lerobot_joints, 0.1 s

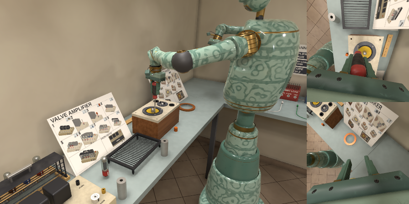R joints 53 86 -49 109 -100 85 -60, 405 -391 393, 24 38 -89, 83 -55 -1, 40. L joints 74 58 -81 98 112 -103 -28, 453 329 291, 1 0 -100, 99 -17 1, 29. Torso joints 498. Base. Camera -181 1318 735, 50 -77 -40, -84 -55 0
{"right_j1.pos": 52.7, "right_j2.pos": 85.9, "right_j3.pos": -48.9, "right_j4.pos": 109.4, "right_j5.pos": -100.5, "right_j6.pos": 84.6, "right_j7.pos": -60.4, "right_grip.pos": 36, "left_j1.pos": 74.0, "left_j2.pos": 58.1, "left_j3.pos": -80.6, "left_j4.pos": 98.3, "left_j5.pos": 111.9, "left_j6.pos": -103.0, "left_j7.pos": -27.7, "left_grip.pos": 26, "t1.pos": 498.3, "forward.pos": 0.0, "left.pos": 0.0, "turn_left.pos": 0.0}

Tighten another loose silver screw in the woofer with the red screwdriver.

{"right_j1.pos": 52.8, "right_j2.pos": 85.8, "right_j3.pos": -48.9, "right_j4.pos": 109.3, "right_j5.pos": -100.6, "right_j6.pos": 84.7, "right_j7.pos": -60.4, "right_grip.pos": 36, "left_j1.pos": 71.3, "left_j2.pos": 58.1, "left_j3.pos": -77.4, "left_j4.pos": 98.7, "left_j5.pos": 111.1, "left_j6.pos": -104.4, "left_j7.pos": -56.6, "left_grip.pos": 0, "t1.pos": 498.3, "forward.pos": 0.0, "left.pos": 0.1, "turn_left.pos": 0.0}
